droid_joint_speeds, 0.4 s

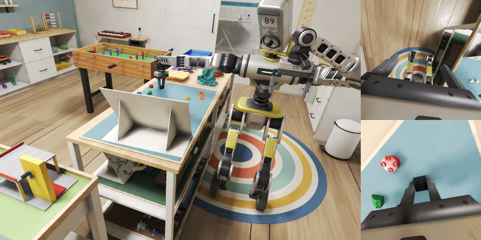R joints 130 103 60 31 87 78 -16, -190 -735 27, 0 0 -100, -91 42 0, 31. L joints 107 21 -70 91 -72 115 -104, 398 67 346, 0 0 -100, 0 -100 0, 110. Torso joints 353. Base. Camera 1310 -65 667, -82 -27 -50, -34 94 5

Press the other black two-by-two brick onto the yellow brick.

[0.45, -0.72, 0.15, 0.91, -0.62, -0.21, -0.27, 1.00, 0.00, 0.00, 0.00, 0.00, 0.00, 0.00, 0.00, 0.00, 0.000, 0.000, 0.000, 0.000]
